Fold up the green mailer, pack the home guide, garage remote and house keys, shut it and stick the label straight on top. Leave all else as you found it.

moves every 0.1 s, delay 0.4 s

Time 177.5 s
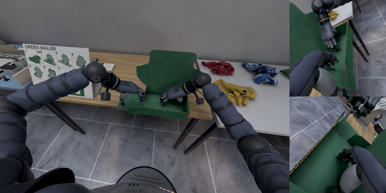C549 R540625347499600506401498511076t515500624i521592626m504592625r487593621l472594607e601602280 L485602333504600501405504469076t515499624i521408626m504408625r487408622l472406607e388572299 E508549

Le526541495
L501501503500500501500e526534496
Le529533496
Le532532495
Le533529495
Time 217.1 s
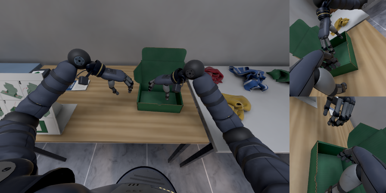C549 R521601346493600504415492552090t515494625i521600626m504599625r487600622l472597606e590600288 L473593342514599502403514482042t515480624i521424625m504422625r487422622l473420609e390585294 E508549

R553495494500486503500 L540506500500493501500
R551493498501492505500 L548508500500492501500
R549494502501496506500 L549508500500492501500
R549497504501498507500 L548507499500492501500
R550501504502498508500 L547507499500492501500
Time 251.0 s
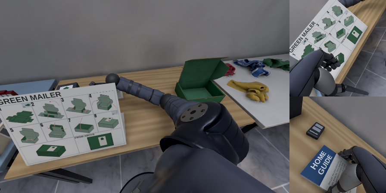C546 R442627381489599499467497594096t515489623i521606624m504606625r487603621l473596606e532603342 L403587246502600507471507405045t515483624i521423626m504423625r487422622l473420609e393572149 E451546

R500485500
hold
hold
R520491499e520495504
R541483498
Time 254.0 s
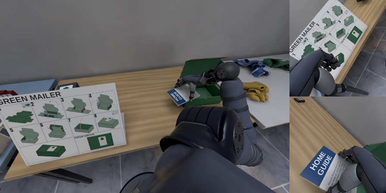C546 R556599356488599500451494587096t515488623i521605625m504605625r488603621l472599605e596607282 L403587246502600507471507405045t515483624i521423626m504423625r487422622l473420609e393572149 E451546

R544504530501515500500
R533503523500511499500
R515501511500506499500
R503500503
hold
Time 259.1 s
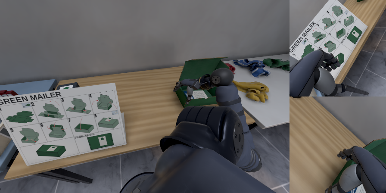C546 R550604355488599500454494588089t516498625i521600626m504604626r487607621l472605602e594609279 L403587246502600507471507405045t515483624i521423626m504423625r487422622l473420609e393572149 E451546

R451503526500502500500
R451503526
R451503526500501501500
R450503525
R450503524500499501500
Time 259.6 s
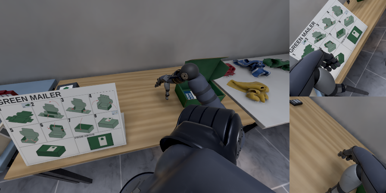C546 R523606367487599498455496589096t516488623i521604625m504606625r487607621l472605602e592606302 L403587246502600507471507405045t515483624i521423626m504423625r487422622l473420609e393572148 E451546

R449502523499497501500
R449501522499495501500
R449501520500495501500
R448501518500495501500
R445500514499495501500
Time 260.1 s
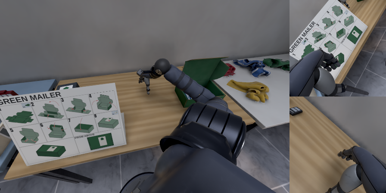C546 R497608380488599497455497589096t516488623i521604625m504606625r487607621l472605602e583595328 L403587246502600507471507405045t515483624i521423626m504423625r487422622l473420609e393572148 E451546

R444500511500496501500
R443499507
R443499505
R443499504
R444500504
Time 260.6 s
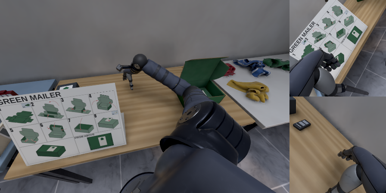C546 R469609389488599494447499585096t516488623i521604625m504606625r487607621l472605602e561592344 L403587246502600507471507405045t515483624i521423626m504423625r487422622l473420609e393572148 E451546

R444500504
R444500504
R444500504
R444500504
R444500503
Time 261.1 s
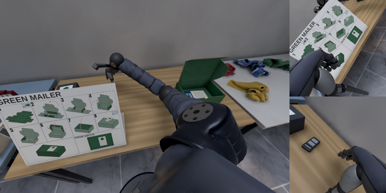C546 R440609392488599494446499584096t516488623i521604625m504606625r487607621l472605602e531595348 L403587246502600507471507405045t515483624i521423626m504423625r487422622l473420609e393572148 E451546

R448500503
R467500502
R487500500
hold
hold
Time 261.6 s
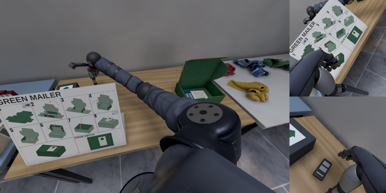C546 R411609394488599494446499584096t516488623i521604625m504606625r487607621l472605602e502587344 L403587246502600507471507405045t515483624i521423626m504423625r487422622l473420609e393572148 E451546

R500501500
hold
hold
hold
hold
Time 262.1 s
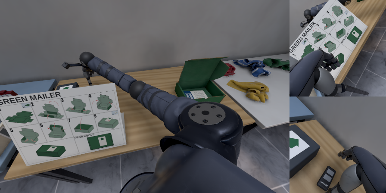C546 R405609394487599494446498584096t516488623i521604625m504606625r487607621l472605602e494583342 L403587246502600507471507405045t515483624i521423626m504423625r487422622l473420609e393572148 E451546

hold
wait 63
R500514499500504500500
R500528499500508500500
R500536499500508500500
R500534499500505500500
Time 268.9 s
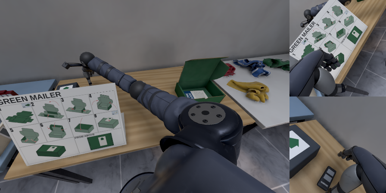C546 R405609394487599494446498584096t516488623i521604625m504606625r487607621l472605602e494583342 L403587246502600507471507405045t515483624i521423626m504423625r487422622l473420609e393572148 E451546

R501529499
R501521500
R500511500
hold
hold
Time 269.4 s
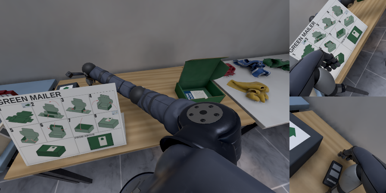C546 R405623393487599496455498589096t516488623i521604625m504606625r487607621l472605602e494589339 L403587246502600507471507405045t515483624i521423626m504423625r487422622l473420609e393572148 E451546

R500501500t499510502i500496501m500496501r500495500l500498501
Rt499518501i500488500m500488500r500487500l500492504
Rr500487500
Rt500512500i500493499m500487500r500488500l500495503
Ri500492499m500487500r500488500
Rt500501500i500501500m500487500r500494500
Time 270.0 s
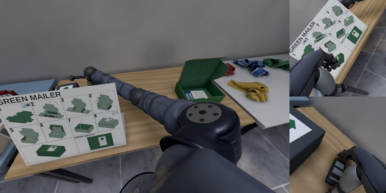C546 R405627394487599496455498589096t515489623i521603625m504607625r487606621l472604602e494591338 L403587246502600507471507405045t515483624i521423626m504423625r487422622l473420609e393572148 E451546

Rt500509500i500498500m500501500r500499500l501493503
Rt500518500i500496501r500499500
Rt500525499i500491501m500503501l500494502
Ri500490501m500499501
R500502501m500497500
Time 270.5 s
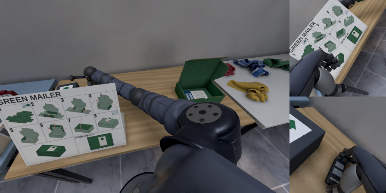C546 R405627394487599496455497589073t515502624i521590625m504590625r487589621l472597606e494590338 L403587246502600507471507405045t515483624i521423626m504423625r487422622l473420609e393572148 E451546

Rt500519498i500488500r501496500
R500501500
R500492500
R500480500
R500465501
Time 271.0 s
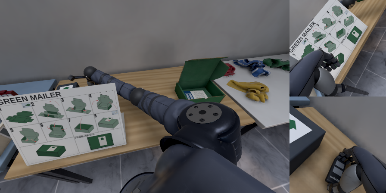C546 R405627394487599496455498589071t515507624i521593625m504593625r487592621l472590609e494591338 L403587246502600507471507405045t515483624i521423626m504423625r487422622l473420609e393572149 E451546

R500460500
R500472500
hold
hold
hold
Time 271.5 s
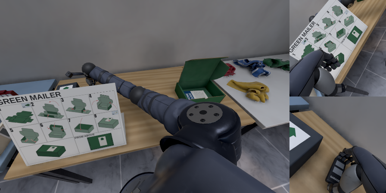C546 R405619393487599496455498589071t515507624i521593625m504593625r487592621l472590609e494588339 L403587246502600507471507405045t515483624i521423626m504423625r487422622l473420609e393572148 E451546

R522493499500501500500e522507509
R544487499
R557485500500502500500
R556485499
R555485498499501500500
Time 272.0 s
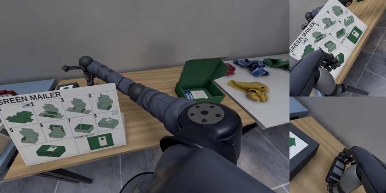C546 R405613393487599496455498589071t515507624i521593625m504593625r487592621l472590609e493585340 L403587246502600507471507405045t515483624i521423626m504423625r487422622l473420609e393572148 E451546

R554485498499501500500t499519499
R555485499
R556486499500501499500
R556487496
R555488493
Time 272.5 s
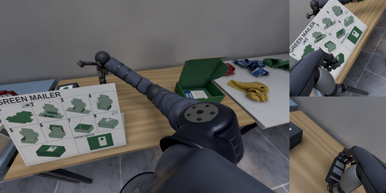C546 R431605393486599496457497590071t515507624i521593625m504593625r487592621l472590609e517592347 L403587246502600507471507405045t515483624i521423626m504423625r487422622l473420609e393572148 E451546

R555489490e554493497
R555492487499499500500
R555494485499498500500
R554495483499498500500
R552497479499498499500
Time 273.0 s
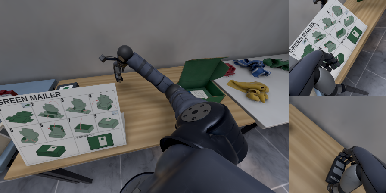C546 R460598391486599497459497591071t514506624i521592625m504593625r487592621l472590609e542593348 L403587246502600507471507405045t515483624i521423626m504423625r487422622l473420609e393572148 E451546

R551499477e543506471
R550502475
R550504474
R551505474
R551506473t501520499i499489501
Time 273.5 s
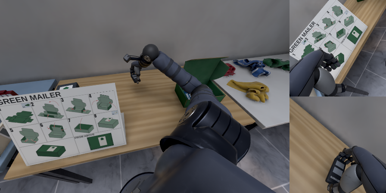C546 R488595383486599496456498590071t514506624i521592625m504593625r487592621l472590609e572588341 L403587246502600507471507405045t515483624i521423626m504423625r487422622l473420609e393572148 E451546

R551506473
R550505473e519516452
R550505474e526505448
R551505474e524502445
R551505474e515505446
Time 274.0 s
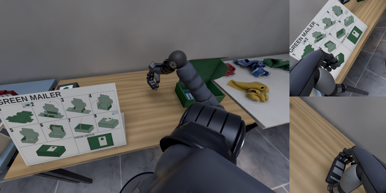C546 R514597370486599496456498590071t514506624i521592625m504593625r487592621l472590609e584603320 L403587246502600507471507405045t515483624i521423626m504423625r487422622l473420609e393572148 E451546

R551506477e514499447
R551505491e513495459
R551505508500501500500
R545505525500502500500
R539505537
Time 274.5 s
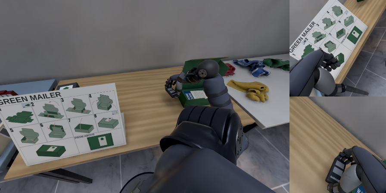C546 R541599356486599496456498590071t515507624i521593625m504593625r487592621l472590609e593608292 L403587246502600507471507405045t515483624i521423626m504423625r487422622l473420609e393572149 E451546

R536504543500502499500
R533506541500503499500
R521518526
R507531509
R500538500
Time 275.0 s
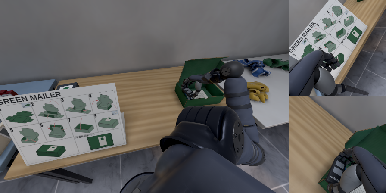C546 R565602363486599496458498591071t515507624i521593625m504593625r487592621l472590609e598605284 L403587246502600507471507405045t515483624i521423626m504423625r487422622l473420609e393572148 E451546

R499537500
R500531500
R500523500t501514499i500491500r501496501
R499512500t500505500i500497500m500499500r500499500
R499504500t500499500i500501500m500501500r500501500l500501500
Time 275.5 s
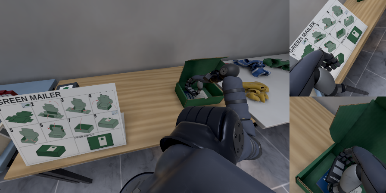C546 R575613374486599496460498592071t515507624i521593625m504593625r487592621l472590609e597606287 L403587246502600507471507405045t515483624i521423626m504423625r487422622l473420609e393572148 E451546

Rt500498500i500502500m500503500r500502500
Rt500497500i500504500m500504500r500504500l500502499
Rt500496500i500504500m500505500r500505500l500504498
Rt500487500i500508500m500509500r500507500l500510496
Ri500504500m500509500r500505500
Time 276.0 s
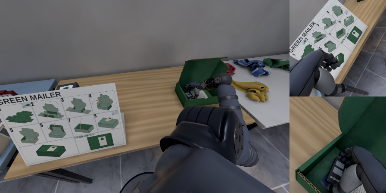C546 R575624374487599496460498592073t515505624i521593625m504593625r487592621l472590609e594609283 L403587246502600507471507405045t515483624i521423626m504423625r487422622l473420609e393572149 E451546

Rt500493499i500501500m500508500l500505498
Rt501500500i500498500m500505500
R500497500t500501500i500499500
R500480500m500497500
R500461500m500493500
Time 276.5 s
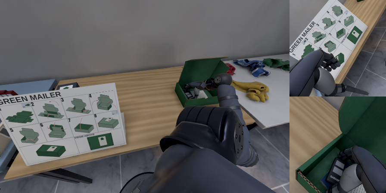C546 R575624374487599496460498592094t515494625i521602625m504603625r487600622l472599605e594609283 L403587246502600507471507405045t515483624i521423626m504423625r487422622l473420609e393572149 E451546

R500451500
R499453498500499500500t500504500i500495500r500495500l500497502
R492466486501493500500t500512500i500488500m500490500r500488500l500490504
R485480474502486499500t500512500i500488500m500487500r500488500
R481488469503483498500t500511500i500490500m500487501r500490500l500493503
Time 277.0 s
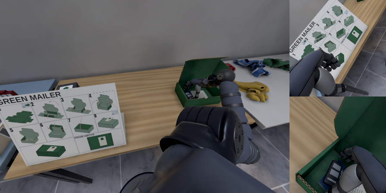C546 R575616374487599497460498592093t515493624i521600625m504604625r487601621l472600605e596607286 L403587246502600507471507405045t515483624i521423626m504423625r487422622l473420609e393572148 E451546

R480489471503483498500t500504500m500495501l500495501
R479490476502483499500t500501500i500499500r500497500
R479492480502483499500t500505500i500498500m500499500
R478493484503483499500t500502500i500499500m500497500
R477493486503483499500t500505500i500497500m500498499e505493501
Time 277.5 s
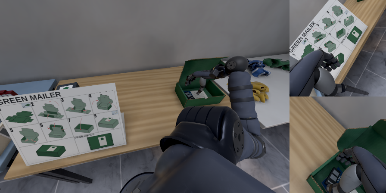C546 R569599365489599498446496584067t515506625i521587625m504589625r487588621l472591608e599603288 L403587246502600507471507405045t515483624i521423626m504423625r487422622l473420609e393572149 E451546

R477494488503483499500t500499500i500501500m500498500e510486500
R477495489502484499500i500501500e508489503
R476495489502484499500e503494509
R478495490503484499500
R486497494502490500500
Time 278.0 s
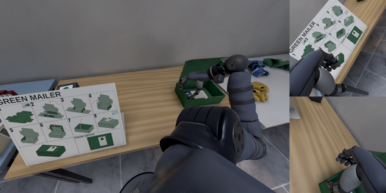C546 R558595355492600500422494563059t515510625i521584625m504585626r487586621l472587609e600602287 L403587246502600507471507405045t515483624i521423626m504423625r487422622l473420609e393572148 E451546

hold
hold
R501500500500500500500
R500500500
B497500504
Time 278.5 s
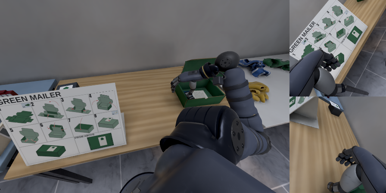C546 R547592349494600503408493539060t515509625i521585625m504584626r487585621l472587609e602598290 L403587246502600507471507405045t515483624i521423626m504423625r487422622l473420609e393572148 E451546

B492500511
B485500521
R501499499 L501499498 B479499530
B473499539
B468499546
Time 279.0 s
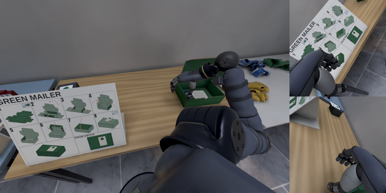C546 R547592349494600503408493539060t515509625i521585625m504584626r487585621l472587609e602598290 L403587246502600507471507405045t515483624i521423626m504423625r487422622l473420609e393572148 E451546

R500500500 B462498552
L501500499 B458498560
R500499499 B453497565
L501499499 B450497570
B446496574
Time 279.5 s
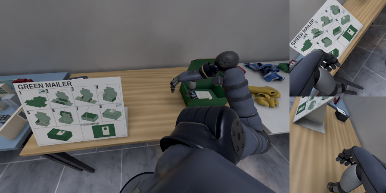C546 R547592349494600503408493539060t515509625i521585625m504584626r487585621l472587609e602598290 L403587246502600507471507405045t515483624i521423626m504423625r487422622l473420609e393572148 E451546

B444496578
B441495581
L501500499 B440495583
R500501500 B439495583
B439495582
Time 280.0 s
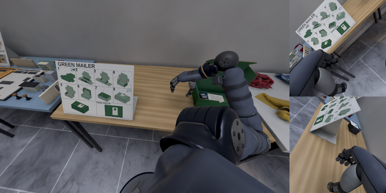C546 R547592350494600503408493539060t515509625i521585625m504584626r487585621l472587609e602598291 L403587246502600507471507405045t515483624i521423626m504423625r487422622l473420609e394572148 E451546

B439495583
B439495582
B441495579
B444495576
R501500501 B447496572
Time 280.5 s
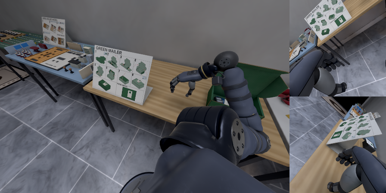C546 R547592350494600503408493539060t515509625i521585625m504584626r487585621l472587609e602598291 L403587246502600507471507405045t515483624i521423626m504423625r487422622l473420609e394571148 E451546

B450496566
L500500502 B454496561
B458497556
B463497548
B468498541
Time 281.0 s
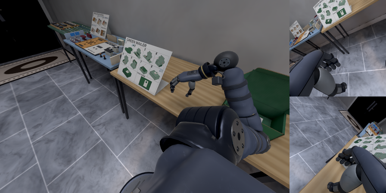C546 R547592350494600503408493539060t515509625i521585625m504584626r487585621l472587609e602598291 L403587246502600507471507405045t515483624i521423626m504423625r487422622l473420609e394571148 E451546

B474498534
R500500500 B480498525
B486499518
R501501501 L500500502 B492499510
L500500502 B496499502
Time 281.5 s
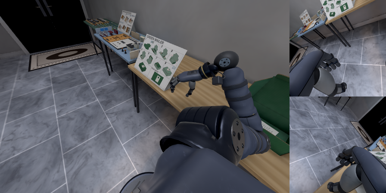C546 R547592350494600503408493539060t515509625i521585625m504584626r487585621l472587609e601598291 L403587246502600507471507405045t515483624i521423626m504423625r487422622l473420609e393572148 E451546

B496499493
B491499481
B484499467
L502499499 B478500452
R503499498 L502499500 B474501437
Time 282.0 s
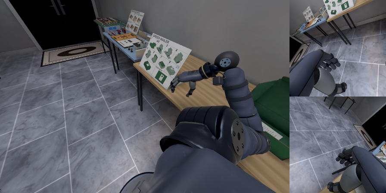C546 R547592350494600503408493539060t515509625i521585625m504584626r487585621l472587609e602598291 L403587246502600507471507405045t515483624i521423626m504423625r487422622l473420609e393572149 E451546

R502500499 B470501426
R501500500 L500500501 B466502420
B464503414
B462503411
R501500499 B462503413
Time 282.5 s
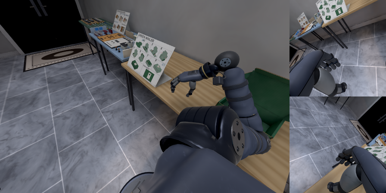C546 R547592349494600503408493539060t515509625i521585625m504584626r487585621l472587609e602598291 L403587247502600507471507405045t515483624i521423626m504423625r487422622l473420609e393572149 E451546

B463503415
B465504418
B467503425
B471503435
R498500500 B476503446
